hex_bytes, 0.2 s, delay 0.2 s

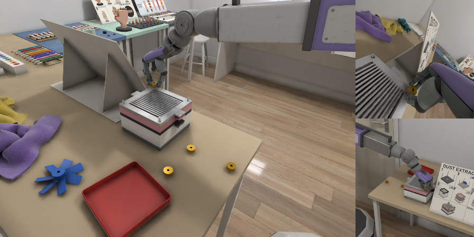R -65 335 674, 0 100 0, -86 0 50, 17, tips 17 30 121, 24 61 123, 6 62 122, -8 28 67, -16 30 58. Base. Camera 1216, 3 58 81, 100 -5 0

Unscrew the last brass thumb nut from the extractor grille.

8068007F28007F8851F747F775184081286C8207FF8658358018008177FB80C7FF800800800
